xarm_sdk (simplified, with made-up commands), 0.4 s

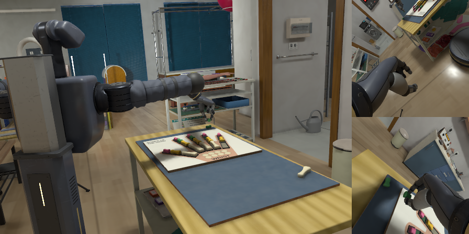R 571 -558 83, -19 -7 -98, 37 -93 0, 5, tips 16 32 124, 16 59 125, 7 45 63, -11 43 56, -22 42 51. L 522 407 162, 0 0 -100, -24 97 0, 20, tips 15 -23 125, 15 -71 126, 7 -44 74, -10 -41 66, -21 -39 60. Base. Camera -964 -554 463, 97 11 -23, 10 -99 -8
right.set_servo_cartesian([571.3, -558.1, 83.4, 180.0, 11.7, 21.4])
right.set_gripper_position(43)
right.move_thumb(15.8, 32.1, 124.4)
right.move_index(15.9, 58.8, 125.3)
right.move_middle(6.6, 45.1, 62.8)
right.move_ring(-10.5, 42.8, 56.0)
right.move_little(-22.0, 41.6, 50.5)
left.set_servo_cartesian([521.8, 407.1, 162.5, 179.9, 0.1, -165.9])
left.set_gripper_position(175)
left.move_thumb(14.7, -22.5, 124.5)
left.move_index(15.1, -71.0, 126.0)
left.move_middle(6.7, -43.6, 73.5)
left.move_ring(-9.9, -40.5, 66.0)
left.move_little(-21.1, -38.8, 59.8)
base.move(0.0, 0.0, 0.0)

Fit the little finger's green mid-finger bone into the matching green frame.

right.set_servo_cartesian([571.3, -556.9, 83.5, 179.9, 11.6, 21.4])
right.set_gripper_position(0)
right.move_thumb(16.7, 44.0, 121.1)
right.move_index(16.9, 47.4, 121.4)
right.move_middle(6.6, 45.2, 62.8)
right.move_ring(-10.8, 43.1, 56.0)
right.move_little(-21.4, 41.2, 50.7)
left.set_servo_cartesian([521.5, 407.9, 162.3, 179.9, 0.1, -165.9])
left.set_gripper_position(174)
left.move_thumb(14.9, -22.2, 124.5)
left.move_index(14.3, -71.5, 125.8)
left.move_middle(6.6, -43.2, 73.3)
left.move_ring(-9.9, -40.2, 65.5)
left.move_little(-20.9, -38.7, 59.7)
base.move(0.0, 0.0, -9.3)
